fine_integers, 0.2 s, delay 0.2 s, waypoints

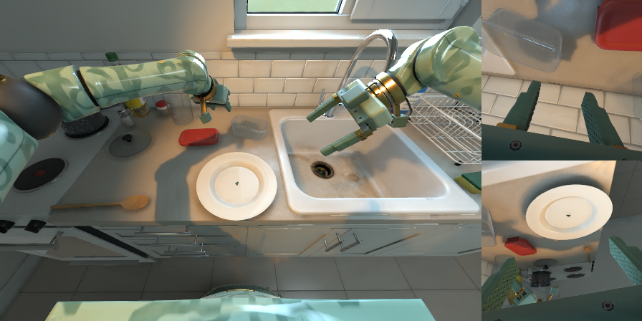R 449 -196 1135, 4 64 -77, -100 -1 -6, 110. L 664 69 1076, 58 -23 -78, 28 96 -7, 51. Camera 137 -1 1390, 65 0 -76, -1 -100 0
44859,-19603,113532,-18236,17758,6066,11000,66405,6866,107616,3227,24546,-2067,5103

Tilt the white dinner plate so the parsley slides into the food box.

43899,-17810,109556,-19738,10248,4698,11000,71212,4305,103931,4012,21635,-2162,5103
